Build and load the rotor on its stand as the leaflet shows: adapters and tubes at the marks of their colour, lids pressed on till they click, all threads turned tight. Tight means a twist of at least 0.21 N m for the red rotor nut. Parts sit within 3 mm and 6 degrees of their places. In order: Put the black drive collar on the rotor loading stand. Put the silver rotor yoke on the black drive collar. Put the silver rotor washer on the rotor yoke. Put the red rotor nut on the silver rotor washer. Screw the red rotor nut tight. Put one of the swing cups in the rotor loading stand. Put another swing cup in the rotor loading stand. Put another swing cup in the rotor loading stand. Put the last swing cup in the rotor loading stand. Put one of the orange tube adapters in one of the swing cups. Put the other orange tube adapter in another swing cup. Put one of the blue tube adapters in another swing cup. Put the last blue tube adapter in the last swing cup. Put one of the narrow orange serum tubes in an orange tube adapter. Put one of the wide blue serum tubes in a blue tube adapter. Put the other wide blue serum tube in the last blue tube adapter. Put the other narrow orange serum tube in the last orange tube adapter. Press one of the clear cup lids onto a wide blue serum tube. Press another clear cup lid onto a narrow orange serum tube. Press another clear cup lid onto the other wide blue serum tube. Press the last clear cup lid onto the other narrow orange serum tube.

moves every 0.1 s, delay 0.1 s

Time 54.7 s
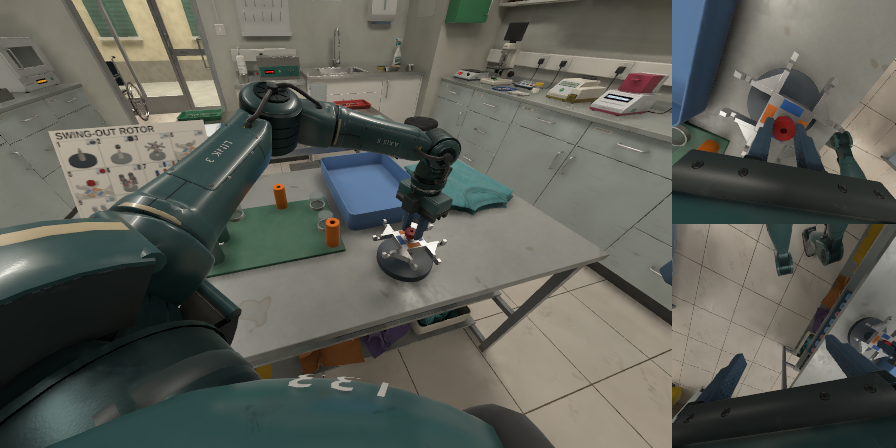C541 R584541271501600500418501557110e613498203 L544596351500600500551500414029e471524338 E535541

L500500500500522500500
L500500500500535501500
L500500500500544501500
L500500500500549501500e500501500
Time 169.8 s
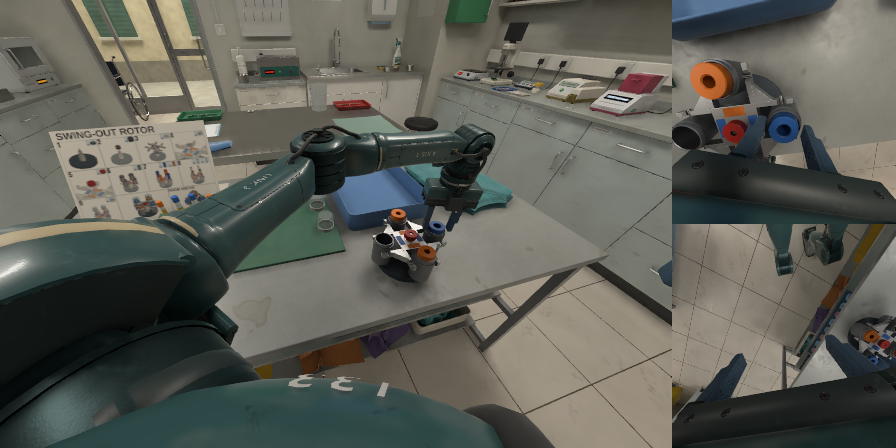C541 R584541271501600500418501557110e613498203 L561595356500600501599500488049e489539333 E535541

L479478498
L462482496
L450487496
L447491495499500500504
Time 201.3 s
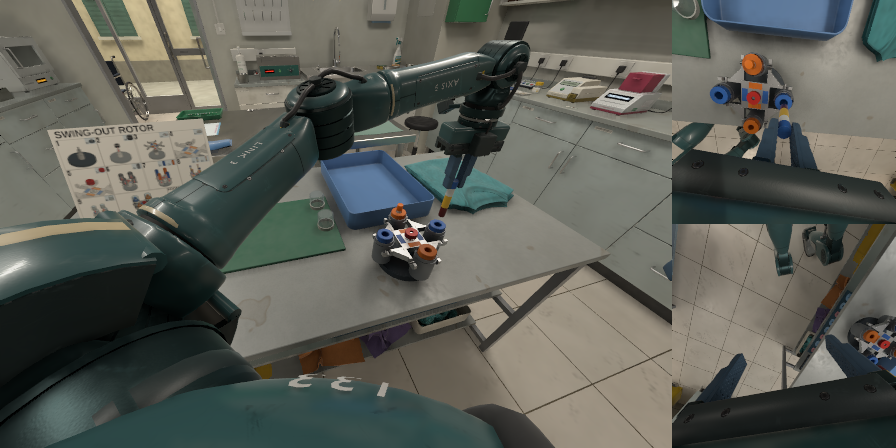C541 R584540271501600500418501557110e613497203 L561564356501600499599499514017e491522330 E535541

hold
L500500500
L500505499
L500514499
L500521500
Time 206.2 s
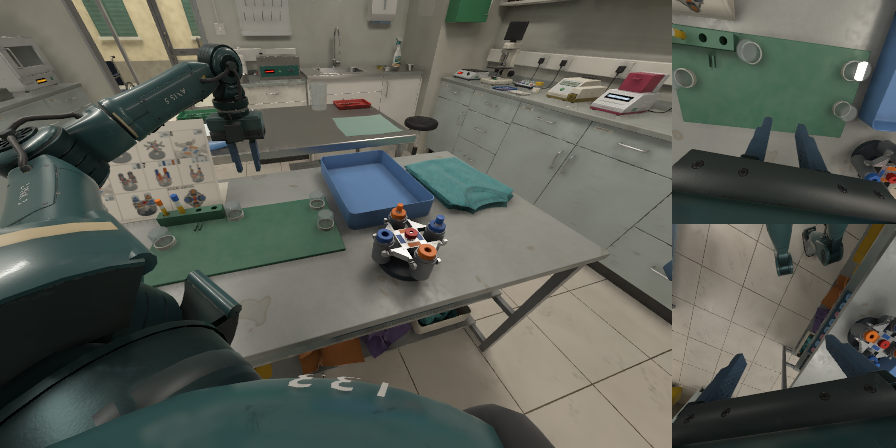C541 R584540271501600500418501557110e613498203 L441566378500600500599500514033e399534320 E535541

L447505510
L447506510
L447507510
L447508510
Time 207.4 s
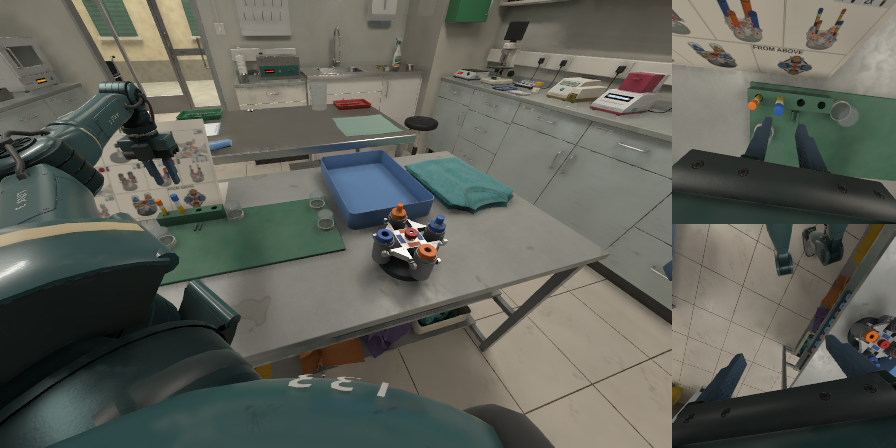C541 R584540271501600500418501557110e613498203 L375584390500600500599500514033e396537318 E535541

L498514501
hold
L501500501
hold
hold
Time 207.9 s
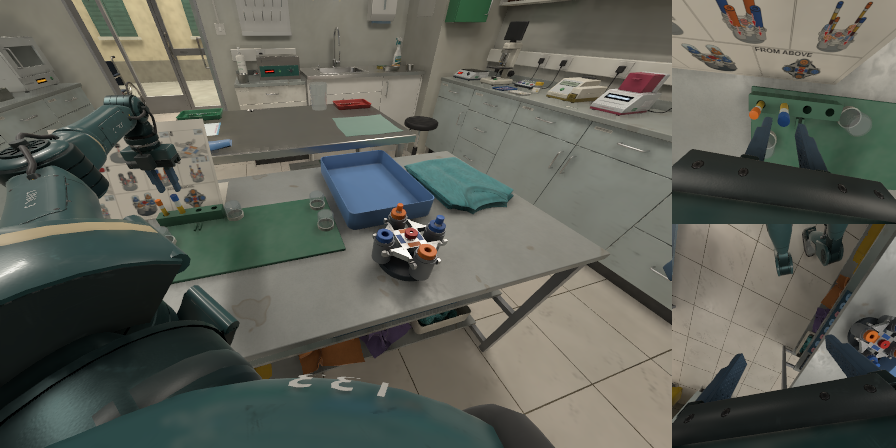C541 R584540271501600500418501557110e613498203 L373589390499600500599501514033e397538319 E535541

L500507500501500500500
L500514500
L499517499
L500515500
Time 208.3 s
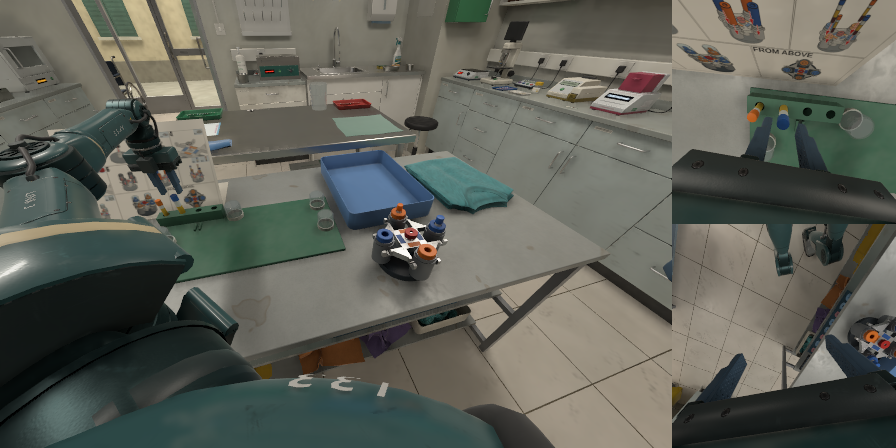C541 R584540271501600500418501557110e613498203 L373592390499600501599501514033e396538318 E535541

L500509500
L500504501
hold
L500501500
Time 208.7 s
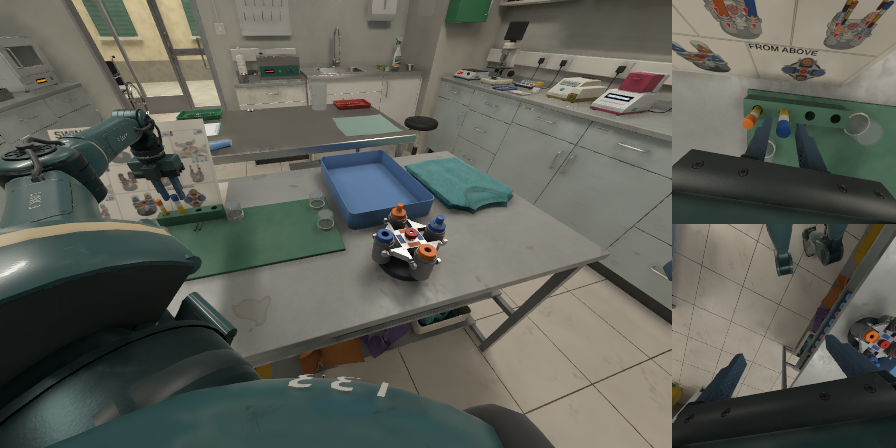C541 R584540271501600500418501557110e613498203 L373596390499600501599501514033e396539318 E535541

hold
L500500500500500500467
L500500500
hold
hold
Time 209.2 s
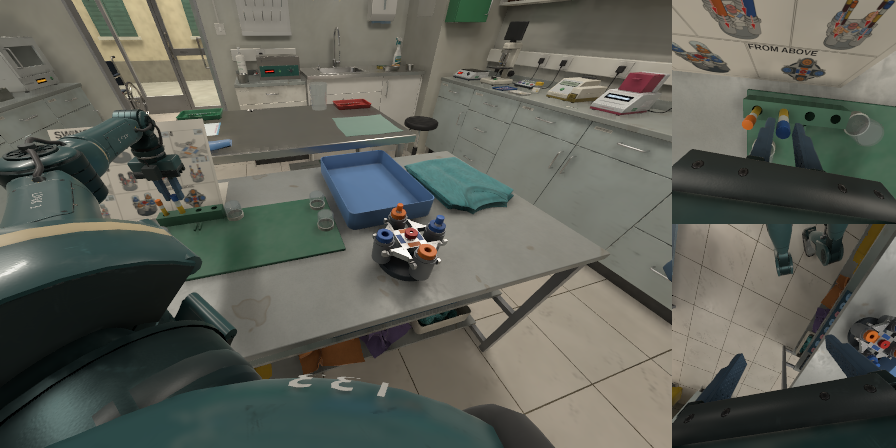C541 R584540271501600500418501557110e613498203 L373596391499600501599501514025e396539318 E535541

hold
hold
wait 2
L500490500
L500478499
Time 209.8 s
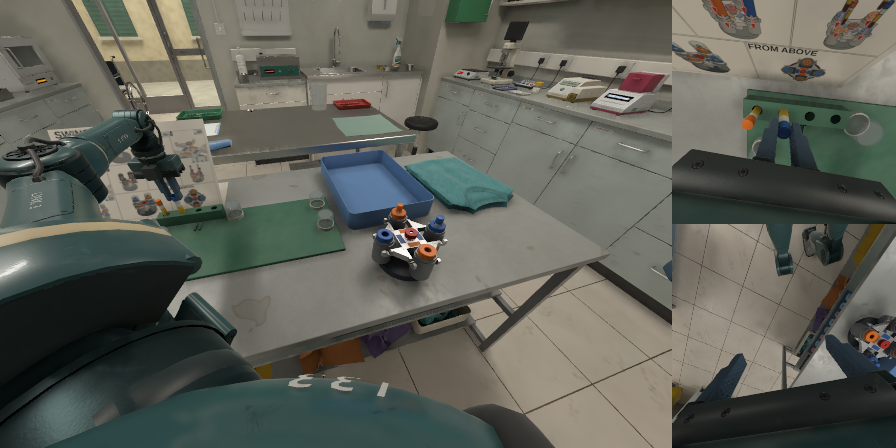C541 R584540271501600500418501557110e613498203 L373596391499600501599501514017e396539318 E535541

L502464499
L505456498
L516454496
L527458493
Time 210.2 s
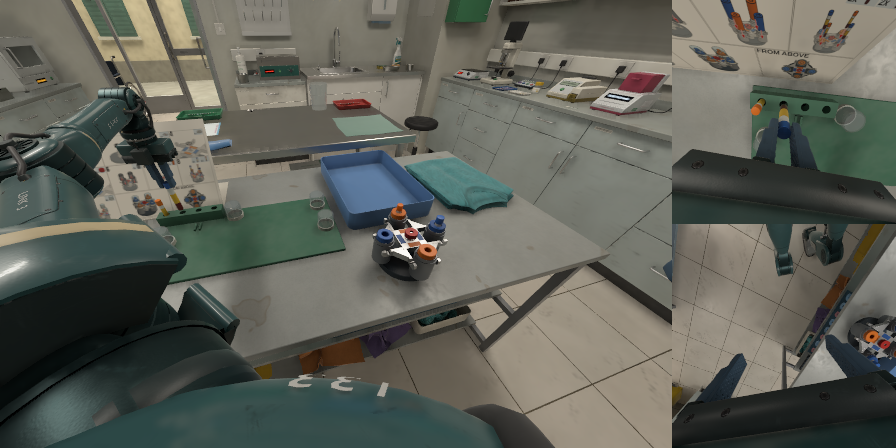C541 R584540271501600500418501557110e613498203 L374582390499600501599500514017e396537318 E535541

L537465489
L544473487
L548479486499500499500
L551482486
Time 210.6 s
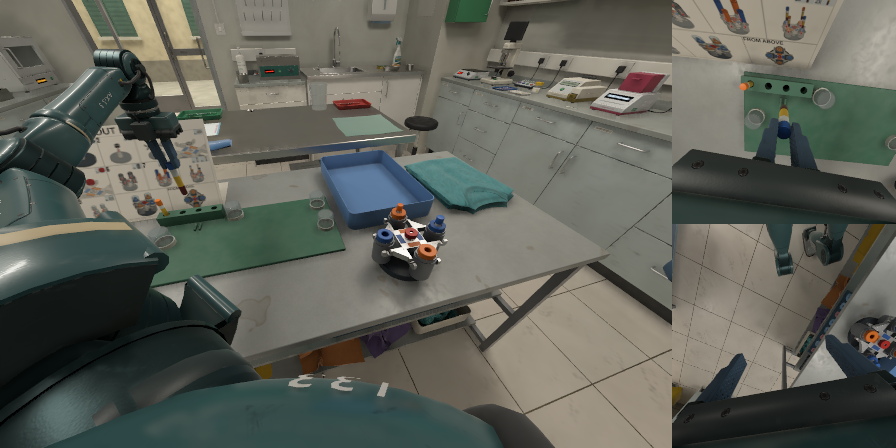C541 R584540271501600500418501557110e613498203 L386568387499600502599501514017e392536314 E535541

L551485486
L552488486
L550490486
L546492487
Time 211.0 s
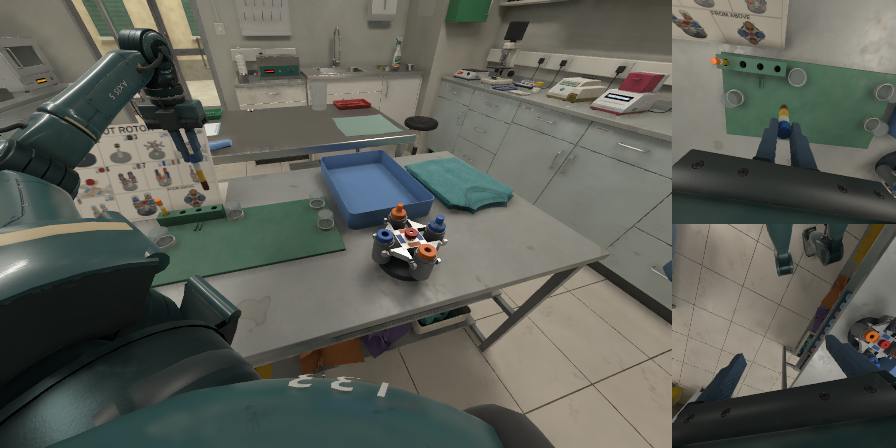C541 R584540271501600500418501557110e613498203 L407560381499600501599501514017e392536313 E535541

Re500500499 L547493487499500499500e506493506
L550494486e508490507
L557493484
L556494483
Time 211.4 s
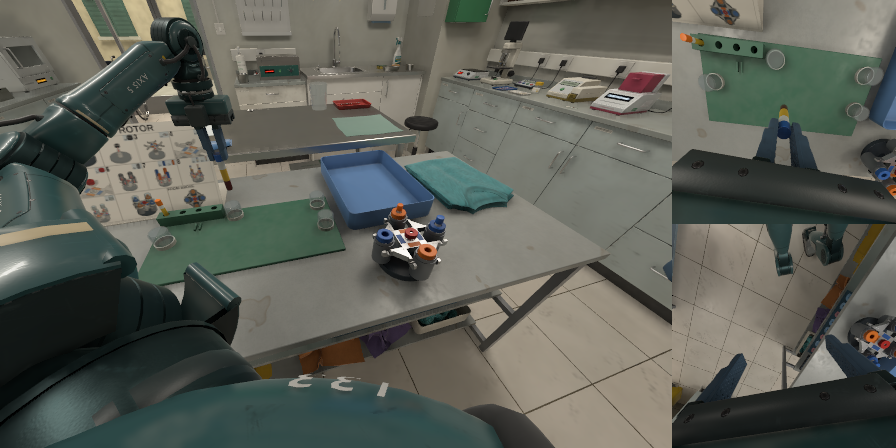C541 R584540271501600500418501557110e613497203 L426557375499600501599501514017e394534316 E535541

L553496485499500499500
L552497485
L553497485
L554498485
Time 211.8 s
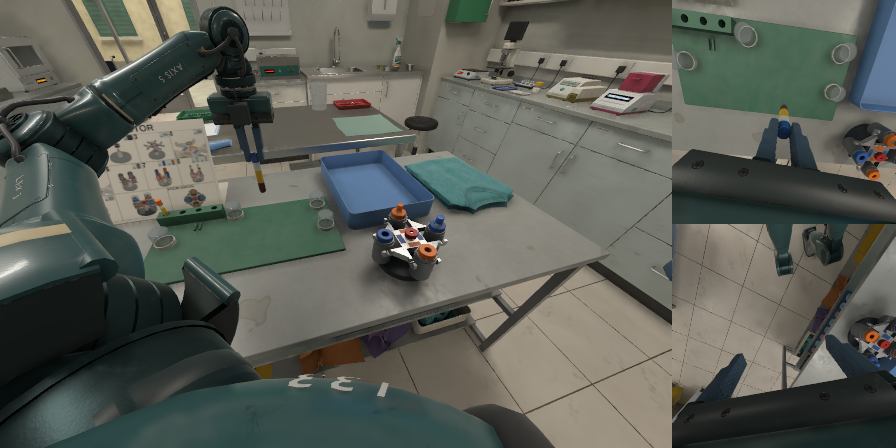C541 R584540271501600500418501557110e613497203 L453554368500600501599500514017e401529322 E535541

L553499485
L552499485e527486515
L552499485
L552500485500500499500
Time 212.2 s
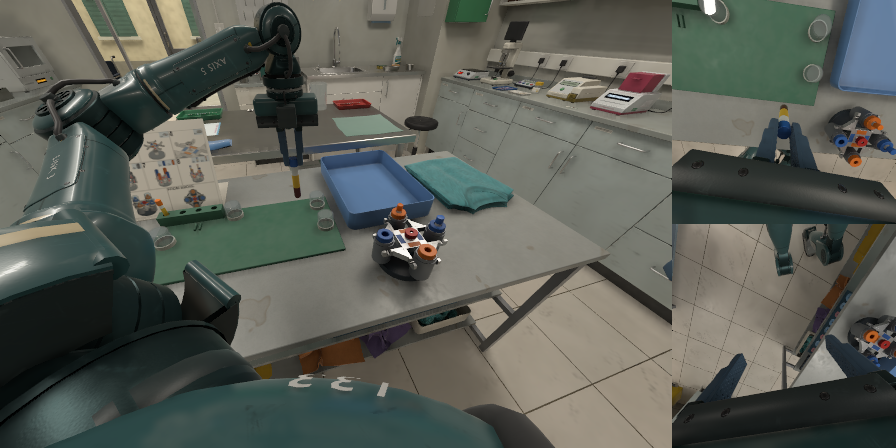C541 R584540271501600500418501557110e613497203 L476554361500600500599500514017e413524329 E535541

L553503485
L553503486
L552504485499500499500
L552505485e541492508
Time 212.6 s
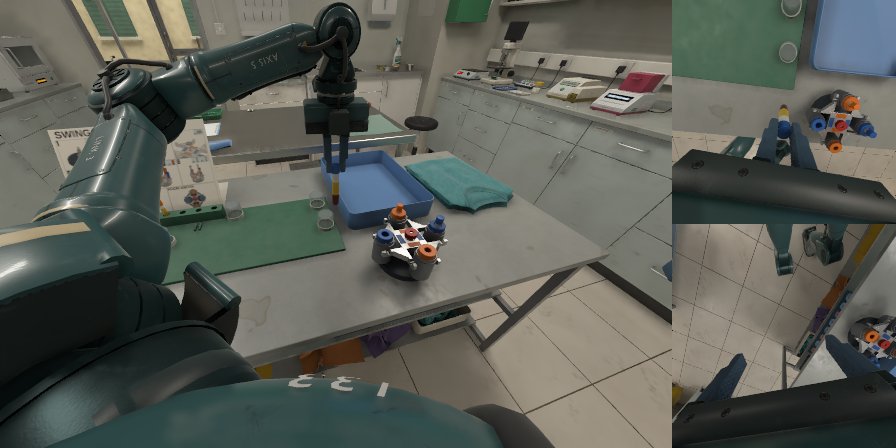C541 R584540271501600500418501557110e613497203 L499554355500600500599500514017e429520336 E535541

L550509486e541492505
L548512486
L536516489
L519520495
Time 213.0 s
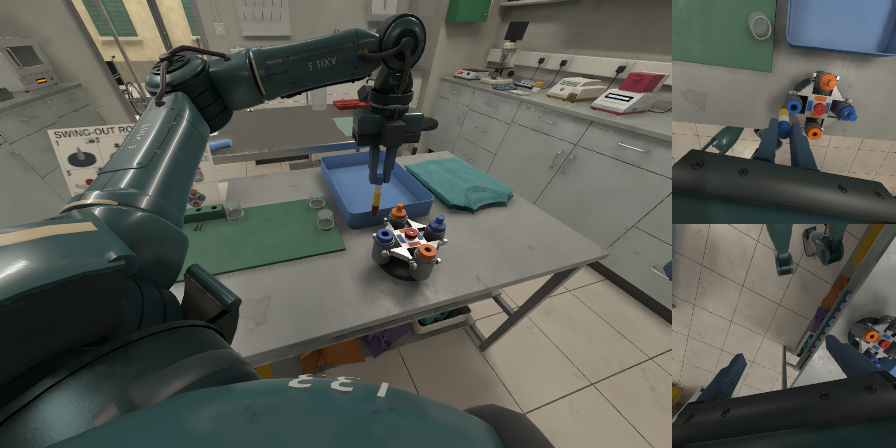C541 R584540271501600500418501557110e613497203 L520558349500600499599500515017e447517339 E535541

L506516499
L501507500
hold
hold
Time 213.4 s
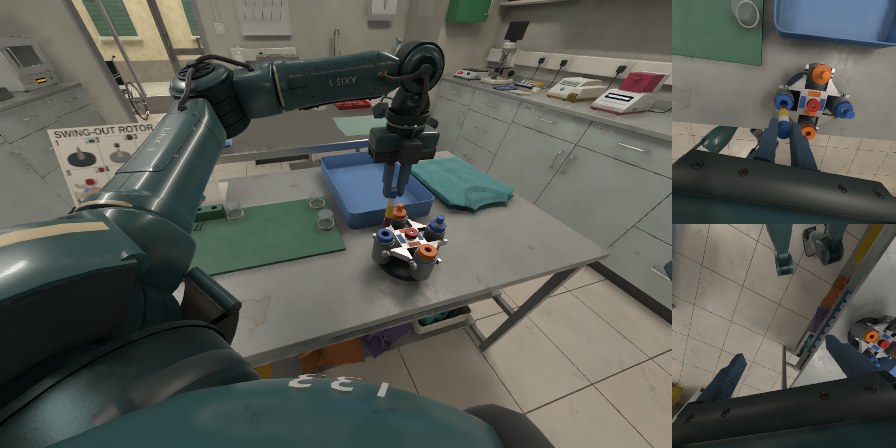C541 R584540271501600500418501557110e613497203 L526564347501600499599499515017e451519339 E535541

L500501500
L500509499
L501518499
L500523500
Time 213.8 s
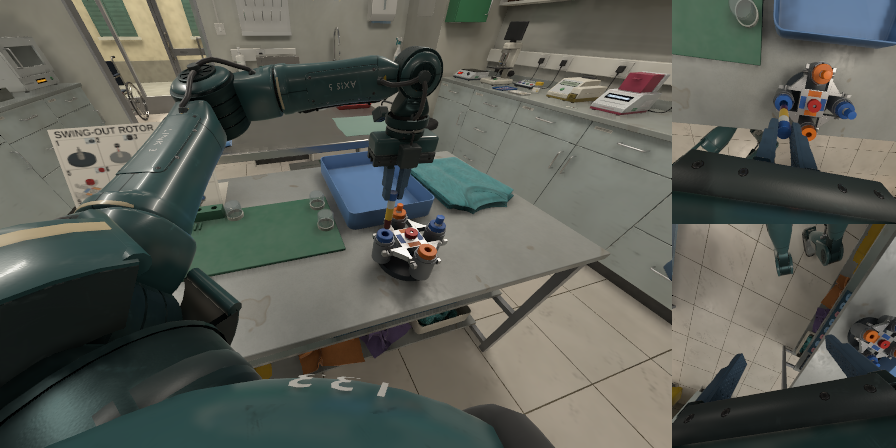C541 R584540271501600500418501557110e613497203 L526565347501600499599499515017e451519340 E535541

L500523500
L500525500
L500524500
L500524500
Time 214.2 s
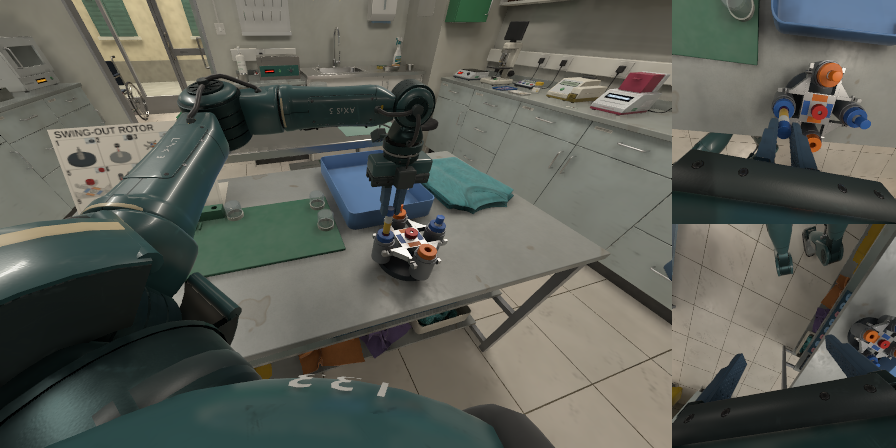C541 R584540271501600500418501557110e613497203 L526577347501600499599500514017e450524341 E535541

L500524500
L500523500
L500520500
L500512500
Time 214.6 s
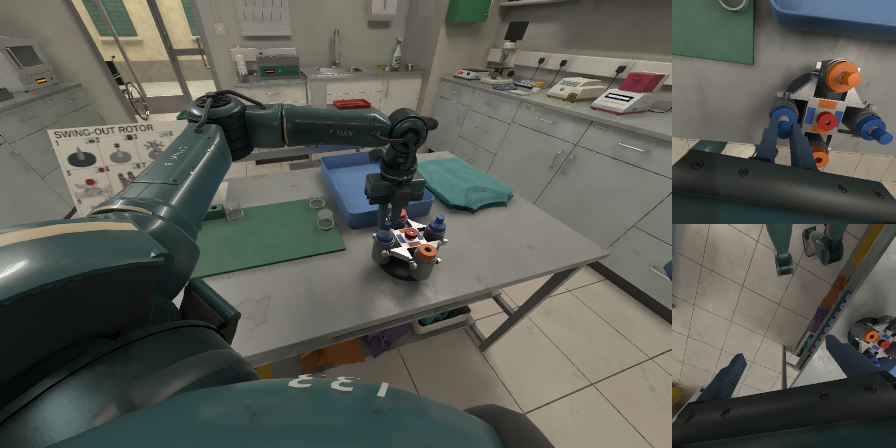C541 R584540271501600500418501557110e613497203 L526587347501600499599499515017e450528341 E535541

hold
hold
hold
L500500500500500501512
hold
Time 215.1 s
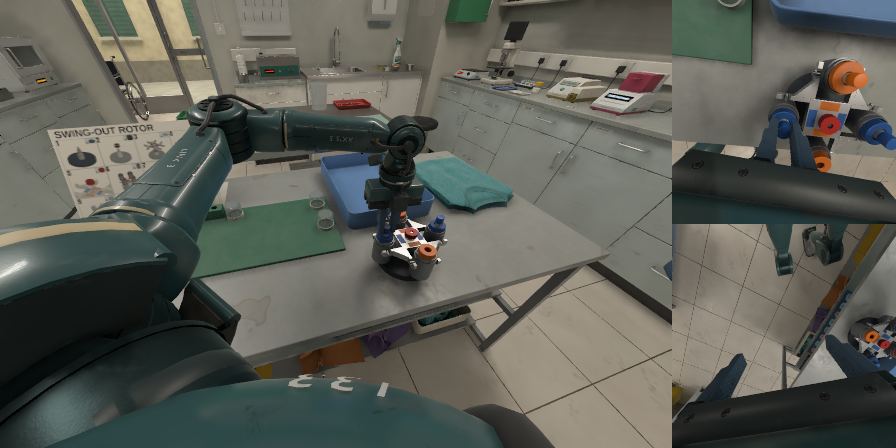C541 R584540271501600500418501557110e613497203 L526589347501600499599499515017e450530342 E535541

hold
hold
hold
hold
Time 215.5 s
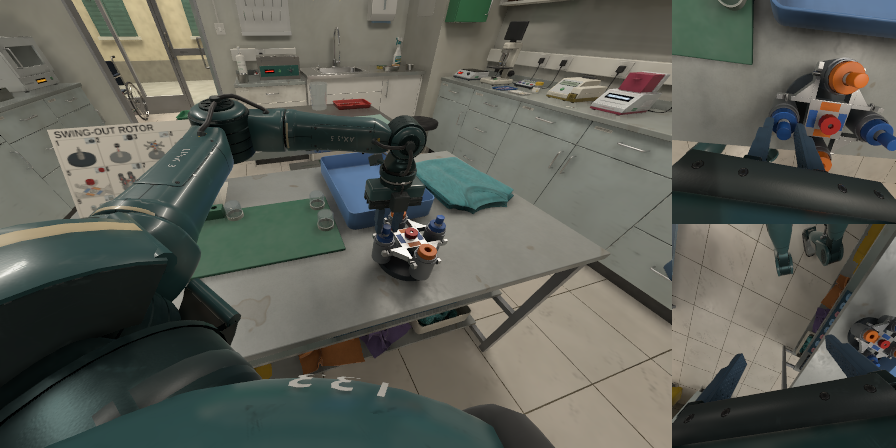C541 R584540271501600500418501557110e613497203 L526589347500600499599500515029e451530342 E535541

hold
L500489500
L497479501500502500500
L483475504500507499500
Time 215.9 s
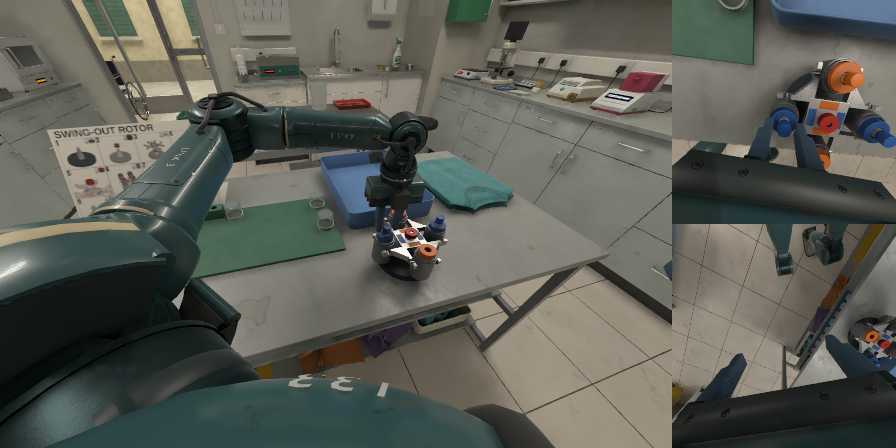C541 R584540271501600500418501557110e613497203 L526587347500600499599500515029e451529341 E535541

L467478508499513500500
L456484511498517500500
L451489512498519500500e456499492
L449493512498518501500e458501490
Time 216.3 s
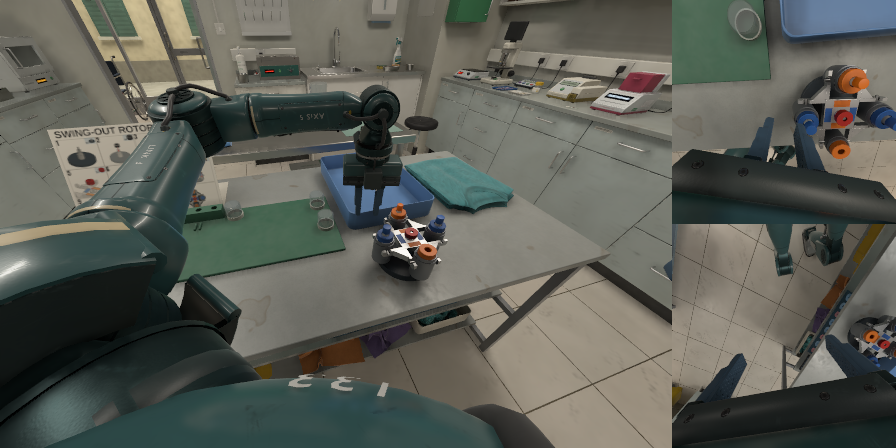C541 R584540271501600500418501557110e613497203 L514578350501600498600499497029e439527340 E535541

L449495512498518501500e460504488
L448496513498519501500e461506486
L449497513499519501500e463506484
L449497512499518501500
